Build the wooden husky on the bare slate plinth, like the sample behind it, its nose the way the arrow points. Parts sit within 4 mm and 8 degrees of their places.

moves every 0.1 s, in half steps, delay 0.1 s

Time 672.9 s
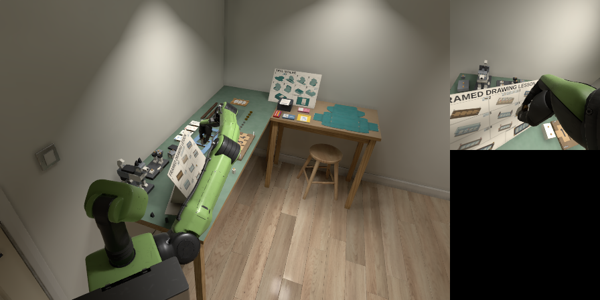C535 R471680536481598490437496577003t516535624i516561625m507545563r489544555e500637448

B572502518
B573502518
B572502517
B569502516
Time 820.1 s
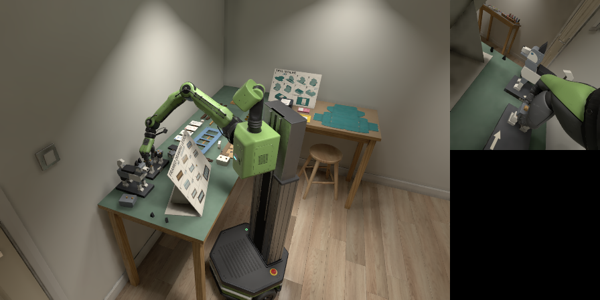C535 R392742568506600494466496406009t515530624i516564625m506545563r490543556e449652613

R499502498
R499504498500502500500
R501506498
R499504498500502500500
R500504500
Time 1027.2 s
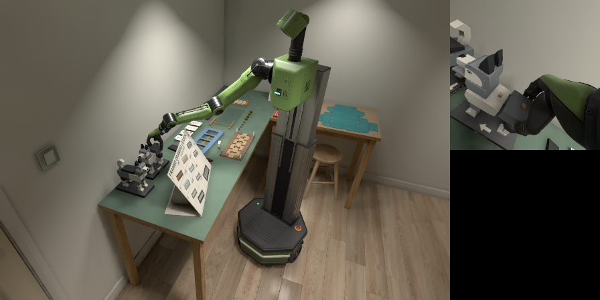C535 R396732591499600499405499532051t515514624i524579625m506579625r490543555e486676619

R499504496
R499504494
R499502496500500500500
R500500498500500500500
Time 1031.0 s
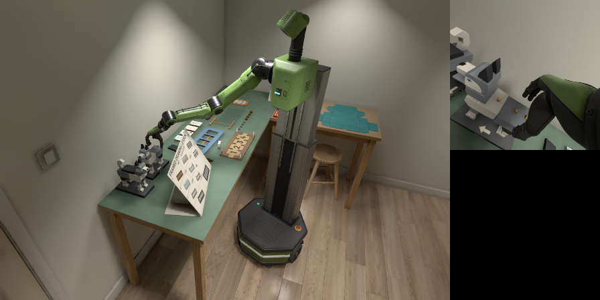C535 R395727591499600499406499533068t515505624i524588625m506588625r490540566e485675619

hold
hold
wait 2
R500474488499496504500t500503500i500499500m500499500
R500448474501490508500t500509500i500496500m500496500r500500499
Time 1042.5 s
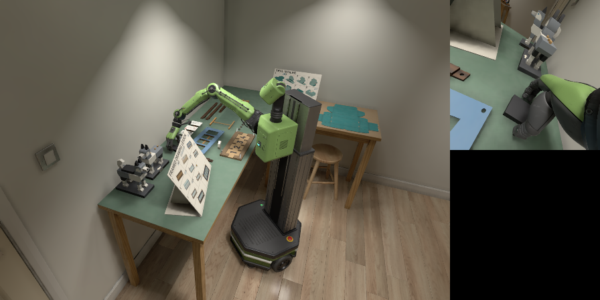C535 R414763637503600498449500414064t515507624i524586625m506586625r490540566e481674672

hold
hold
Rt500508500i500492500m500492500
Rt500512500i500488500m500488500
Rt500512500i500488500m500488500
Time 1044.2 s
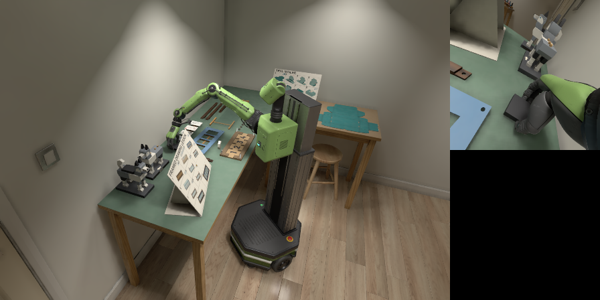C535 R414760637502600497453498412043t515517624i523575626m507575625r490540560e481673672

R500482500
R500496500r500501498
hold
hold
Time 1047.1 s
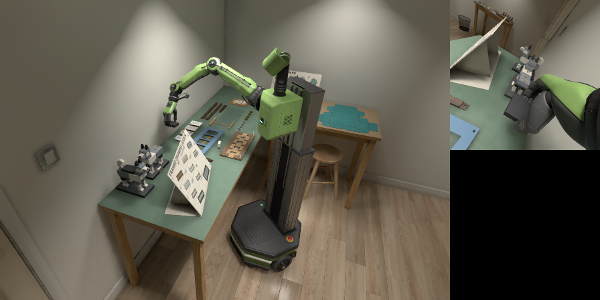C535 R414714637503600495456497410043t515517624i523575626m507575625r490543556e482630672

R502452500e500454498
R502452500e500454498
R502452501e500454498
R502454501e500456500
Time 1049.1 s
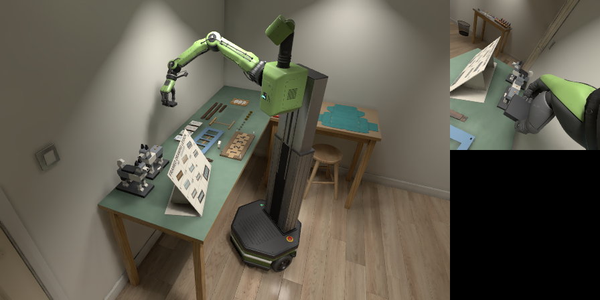C535 R414679637503600495456497410043t515517624i523575626m507575625r490543556e481594672

R502444500e500452498
R502444500e500452498
R502450500e500454498
R502452500e500454498
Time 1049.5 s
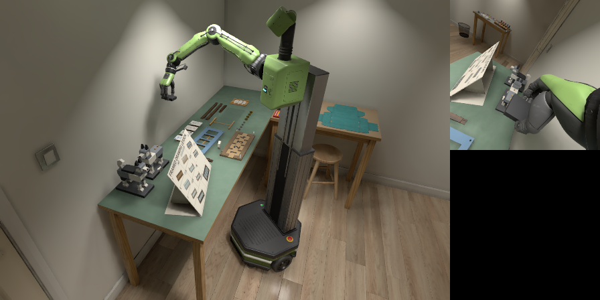C535 R414669637503600495457497410043t515517624i523575626m507575625r490543556e482586672

R502454500e500454498
R502460500t500515498i500492499m499493499e498456499
R502476500e498468500
hold
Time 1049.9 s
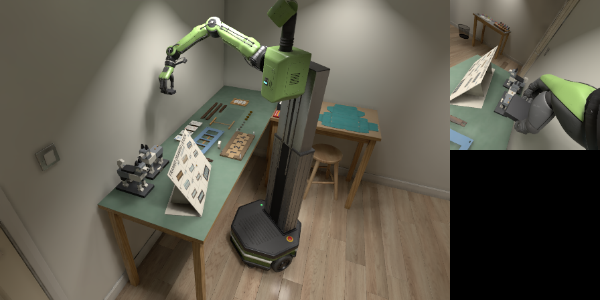C535 R414660637503600495456497410043t515517624i524575626m506575625r490543556e482576672

hold
hold
hold
hold
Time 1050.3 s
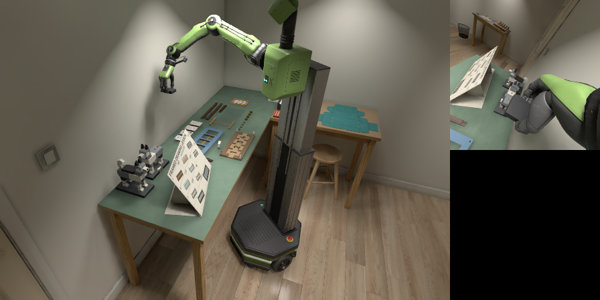C535 R414659637503600495456497410043t514517624i524575626m506575626r490543556e481575672

B500500503
B499500513
R500498500t502516498m500492498 B499500529
R499498496 B498500546
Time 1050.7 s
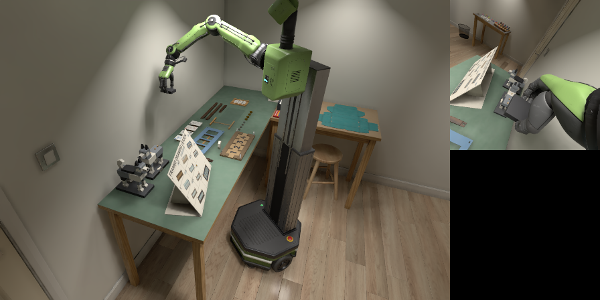C535 R413659635503600495457497410043t514516624i524575626m506575626r490543556e481575671

B498500558
R499498492502500500500 B498500567
B498500571
R502500498 B497500571
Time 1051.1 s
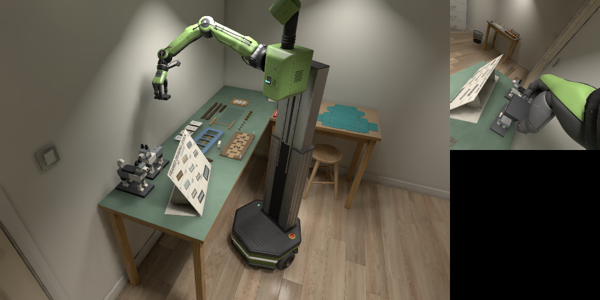C535 R410658608504600496472497404043t515517625i524575626m506575626r490543556e470575654

B497500568
B498500560
B498500548
B498500533
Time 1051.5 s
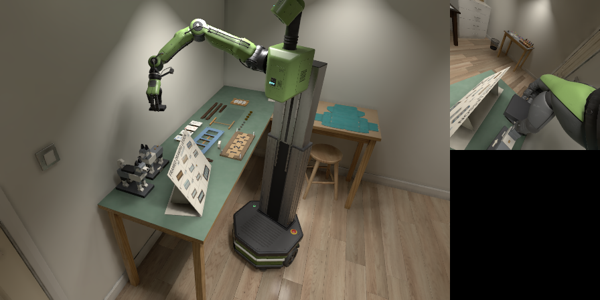C535 R412659571505600497494498400043t515517625i524575626m506575626r490543556e461575627

R499498504 B499500518
hold
hold
R500500502
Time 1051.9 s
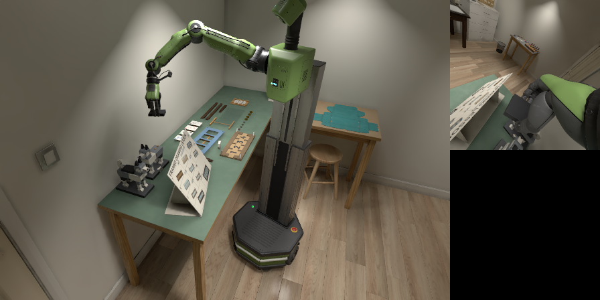C535 R413658563505600497498498400043t515517625i524575626m506575626r490543556e460575624

hold
R500498498500500500500
R502498500
hold
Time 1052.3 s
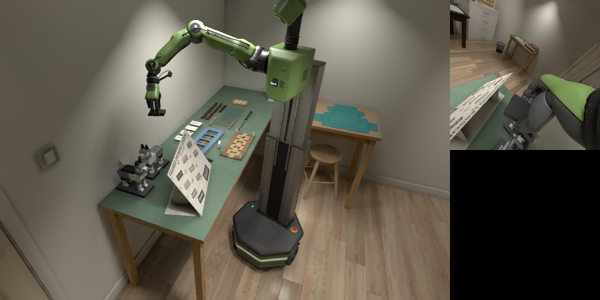C535 R413659564505600497498497400043t515517625i524575626m506575626r490543556e460575624

hold
hold
hold
R498512502495506505500
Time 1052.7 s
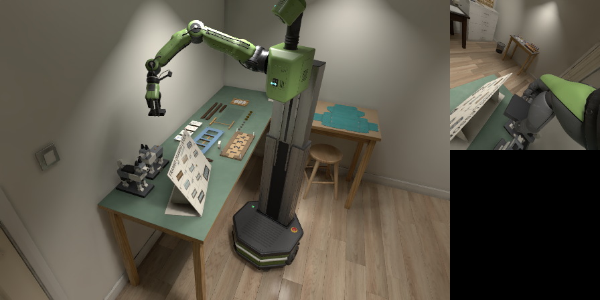C535 R413659564505600497498497400043t515517625i524575626m506575626r490543556e460575624

R495524503487510512500
R494536507482516519500
R494540507479520522500
R499540504479524524500
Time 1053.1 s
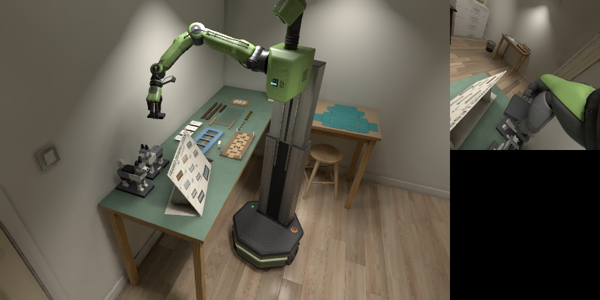C535 R411665565492599486488485402043t515517625i524575626m506575626r490543556e461582635

R504536499479526522500
R511532494481528523500
R518528493483528521500
R524522493486530520500
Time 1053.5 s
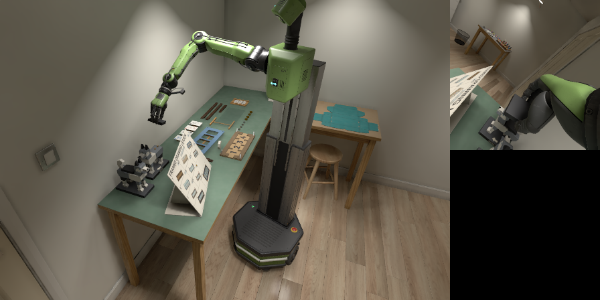C535 R412672564475594476475470408043t515517625i524575626m506575626r490543556e463592646

R528516492488532518500
R530510492490534516500t502515497
R529504496491536512500
R520498502492536509500
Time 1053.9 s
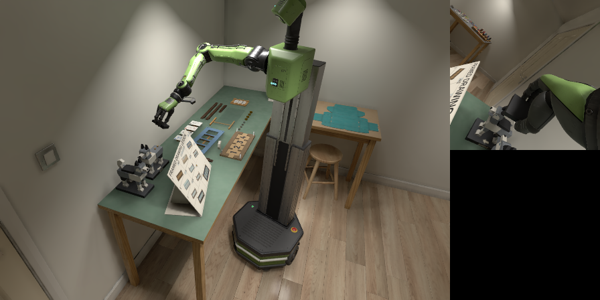C535 R418675562458588477459459419043t515517625i524575626m506575626r490543556e469609656

R504496509493538507500
R484498517493538505500
R467500524494538501500
R453502529494538499500
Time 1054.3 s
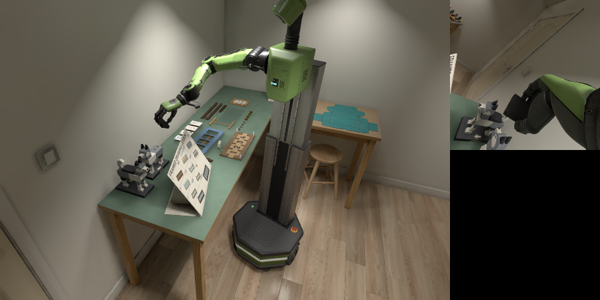C535 R416674566449585486438453438043t516516624i524575626m506575626r490543556e476631658

R446506532495540497500
R444512535493540496500
R441516537493538494500
R443518539491536492500
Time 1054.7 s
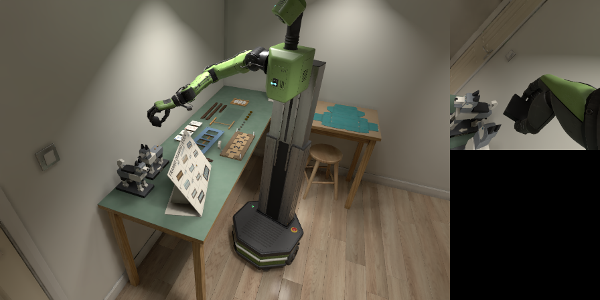C535 R405676573449586495423452458043t516516624i524575626m506575626r490543556e479640655

R445522538491536492500
R450526537492538490500
R456530534490538488500
R463536531491536486500
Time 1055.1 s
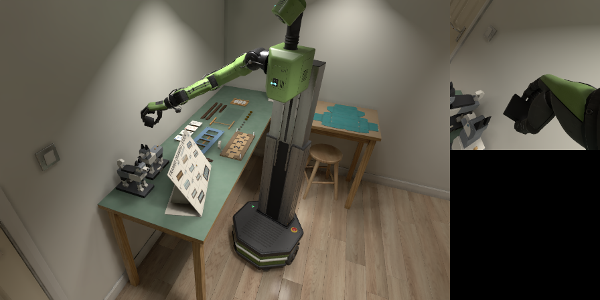C535 R395682581456590503411457483043t516516624i524575626m506575626r490543556e479649647

R468540528491534484500
R475544523491532484500
R482548517491532482500
R492552509490532480500
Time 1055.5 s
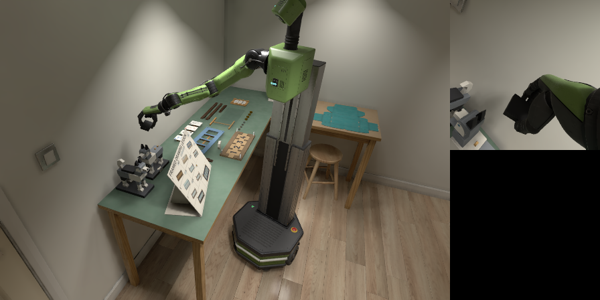C535 R389692586468595506406468509043t516516624i524575626m506575626r490543556e479656637

R500554500490530478500
R506556489491528476500
R512554482491526474500
R514542480494520478500
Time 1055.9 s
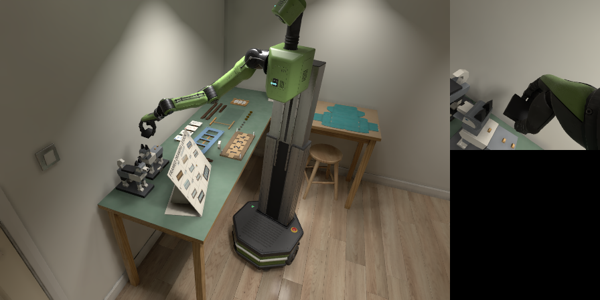C535 R389704585487599504406486531043t516516624i524575626m506575626r490543556e478660624

R513526484497512485500
R507512493497506493500
hold
hold
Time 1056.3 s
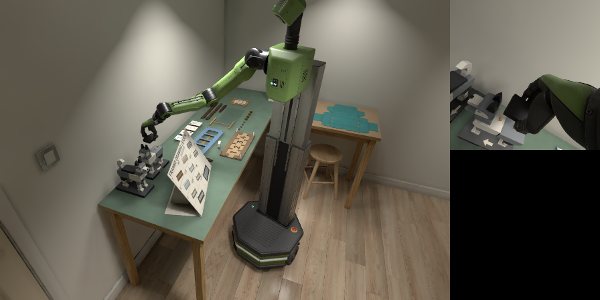C535 R392710582496600502408496540043t516516624i524575626m506575626r490543556e478661615

Rt500516498
hold
hold
hold
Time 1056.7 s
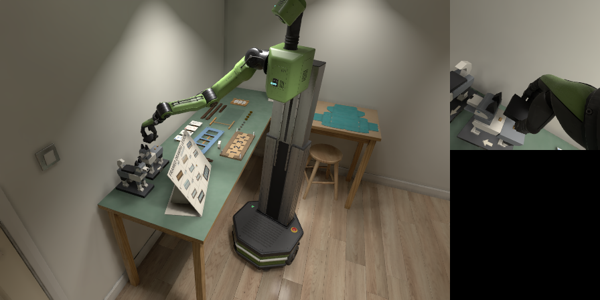C535 R392710582496600502408495539043t515516625i524575626m506575626r490543556e478661615

R500498500
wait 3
R502516500498502500500
R502534502496504499500
R502542502496502499500
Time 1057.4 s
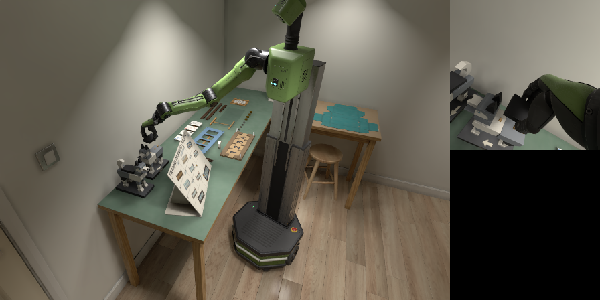C535 R392711582496600501408496540043t515516625i524575626m506575626r490543556e478661615

R502542500496498499500
R502542500496496499500
R500540500
R500540500498496498500
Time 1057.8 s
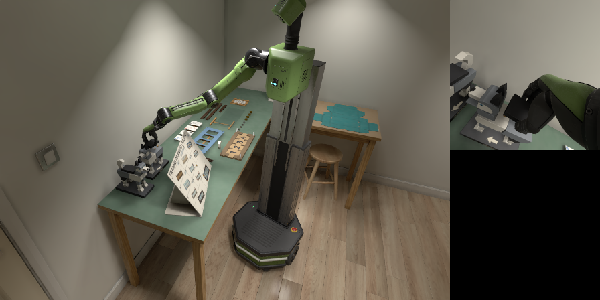C535 R392720583497600499408498539043t515516625i524575626m506575626r490543556e479663614

R500538498498496498500
R499526496498498500500
R497512493498498500500
hold
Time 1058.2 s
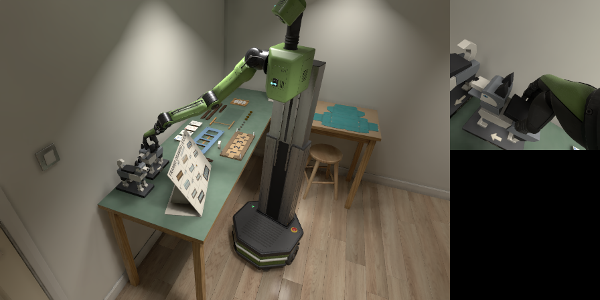C535 R392728582499600497407500537043t515516625i524575626m506575626r490543556e479663611

R500502498
R500502500
R500502500
R500502500
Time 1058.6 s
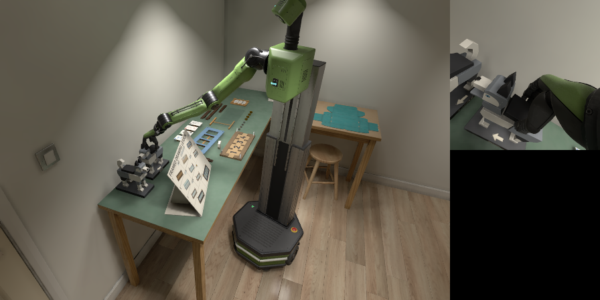C535 R392728582499600496407501537043t515516625i524575626m506575626r490543556e479663610

R500504500500500500500
R500506500
R500508500
hold
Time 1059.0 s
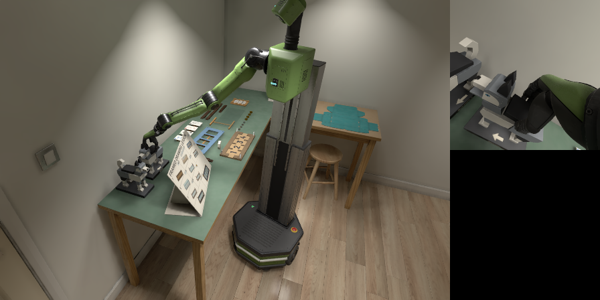C535 R392729582499600496407501537043t515516625i524575626m506575626r490543556e479663609

R500502498500500500500
hold
hold
R502500500500500502500
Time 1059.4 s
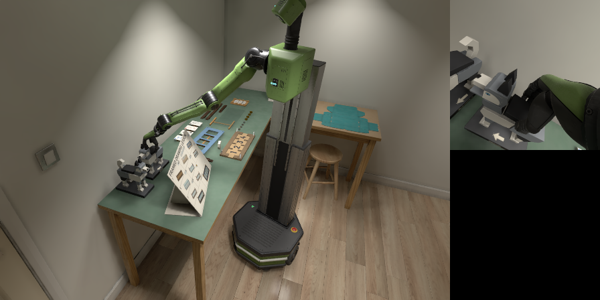C535 R392730582500600496407501536043t515516625i524575626m506575626r490543556e479663609

R502502500
R500504500
R500506500498500500500
hold
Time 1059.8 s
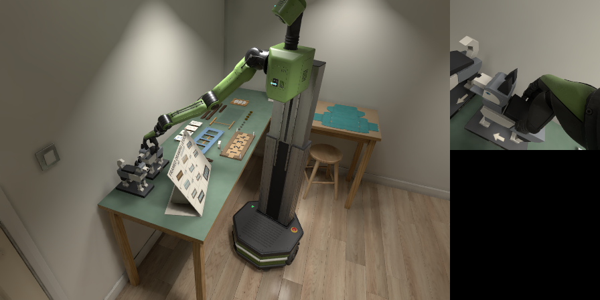C535 R392731582499600495407501536043t515516625i524575626m506575626r490543556e479663609

R500500500500500500500t502515497m500492497
hold
hold
R500500498t501512499i499494499m499494499
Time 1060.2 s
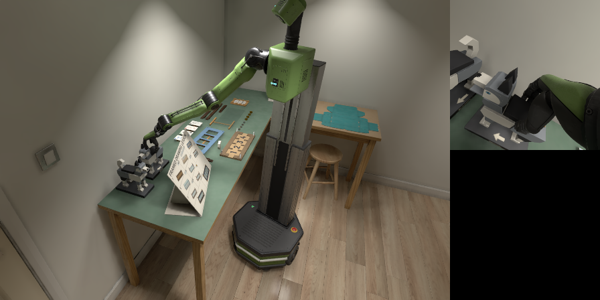C535 R391731582499600495407501536043t515516624i524574626m507574625r490543556e479663609

Rt500504500i500498500m500498500
Rt500499500i500501500m500501500
Rt500498500i500503500m500502500
Rt500497500i500504500m500504500
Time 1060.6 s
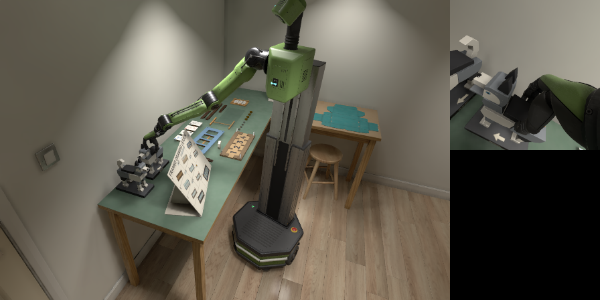C535 R392731582499600495407501536046t515514625i524575626m506575625r490543556e479663609

Rt500496500i500504500m500504500
Rt500494500i500508500m500508500r500498504
Rt500496500m500506500r500497506
Rt500498500r500498508
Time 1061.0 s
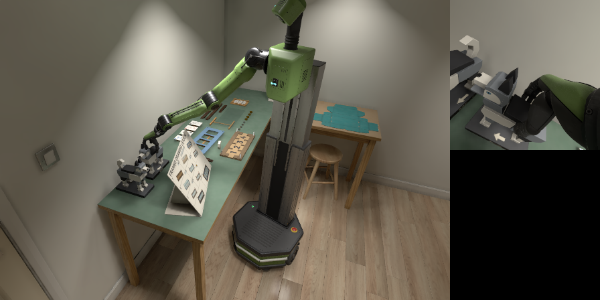C535 R392731582499600495407501536057t515510625i524582626m506582625r490542558e479663609

Ri500501500
R500498500r500500504
R500492502t500501500
R502484502502502500500r500500502
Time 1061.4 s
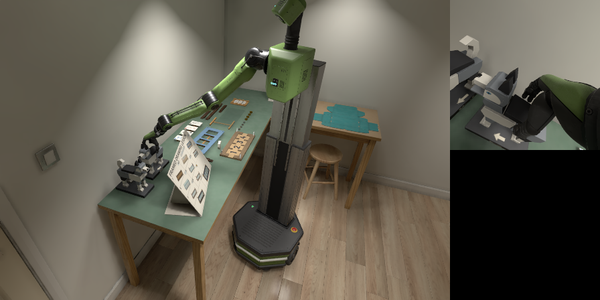C535 R392731582499600495407501536061t515509625i524585626m506584625r490540565e479663609

R502476502502504500500
R501470504502504502500
R501468504504502503500
R502470502504502501500
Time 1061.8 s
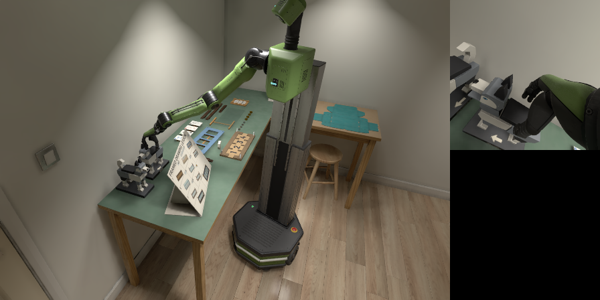C535 R392725583497600497408499538060t515509625i524585626m506584625r490540566e479663612

R500480500502502500500
hold
hold
hold
hold
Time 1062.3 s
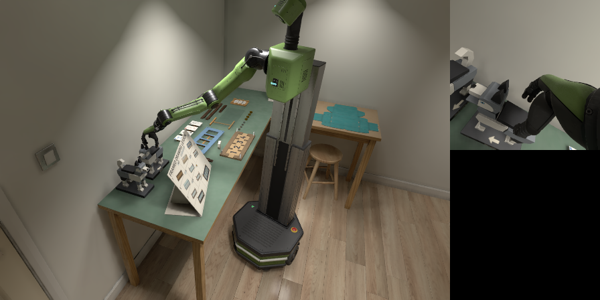C535 R392722583497600498408498539060t515509625i524585626m506584625r490540566e479663613

hold
Rt500498500i499503500m500495499
Rt500491501i496510501m499481490
Rt500484500i494517499m499463470
Rt501482498i494517497m500466455
Rt501487497i495511497m501481461
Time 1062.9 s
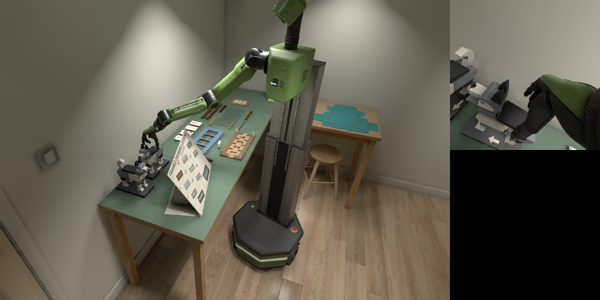C535 R392722583497600498408498539064t515497625i519598626m505555606r490540566e479663613

Rt500493498m501495478
hold
Ri499500500
R500496502t500510502i499490502
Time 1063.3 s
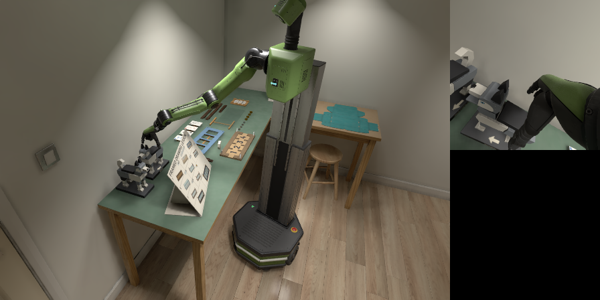C535 R392722583497600498408498539072t515488623i516606623m506544575r490540566e479663613

R495472505503498505500t500518502i499482502
R492444511506496509500
R489416516509490516500t500511500i500488500
R490402516510484522500t500510500i500489500
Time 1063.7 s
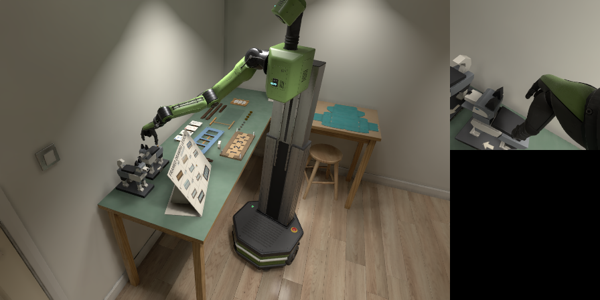C535 R390714584493600500407493537047t515504625i515589626m506543575r490540566e479662616

R493404513511478525500t500513500i500489500
R498414508511474525500t500512500i500488500
R506428499512470523500t500509500i500490500
R512438490512468521500t500507500i500494500
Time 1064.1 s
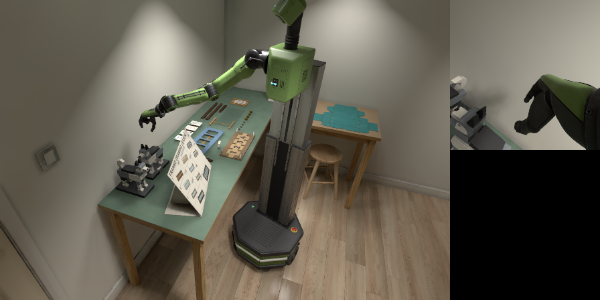C535 R388695587474596505406473520027t515517625i515576626m506543575r490540566e478658630

R520448484510468519500t500502500i500496500
R525452479510468519500
R530460474511466517500t501504499i501494499m500500499r500500499
R535464468509464514500t500502500i500499500r501500500
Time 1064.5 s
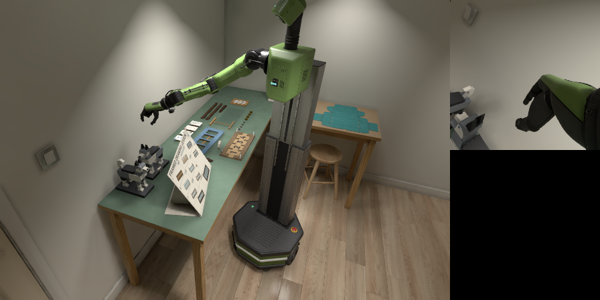C535 R392683583459591505409460494021t515521625i515571626m506543575r490540566e479653642

R542470466510464512500r500500501
R547474463510464510500m500500501r500500501
R549480461511464508500
R553484462509464508500
